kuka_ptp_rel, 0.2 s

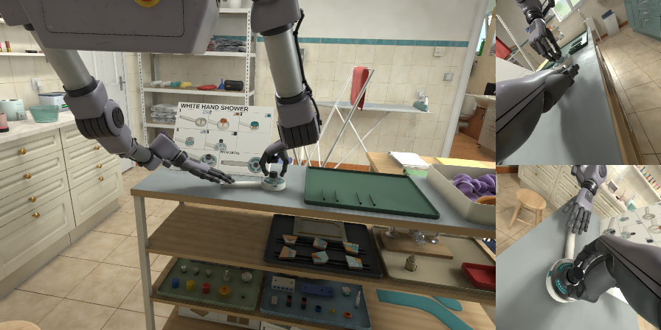R joints 15 18 78 53 -87 -80, 476 -308 62, 1 -2 -100, 23 97 -2, 41, tips 15 19 124, 23 75 126, 5 75 125, -11 40 66, -27 37 59. L joints 19 -9 39 -133 63 77, 437 -58 -9, -5 -22 -97, -12 97 -21, 29, tips 55 -104 74, 30 -143 97, 5 -153 102, -20 -144 98, -44 -120 88. Torso joints 647. Base. Camera -590 -206 459, 94 0 -33, 1 -100 3

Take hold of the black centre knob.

R: PTP_REL {A1 8.75, A2 -3.07, A3 -12.53, A4 -5.40, A5 -11.60, A6 -22.41}
R: GRIP(40.8)
L: GRIP(14.5)
L: SET_middle({middle_x 0.0, middle_y -1.2, middle_z -0.1})
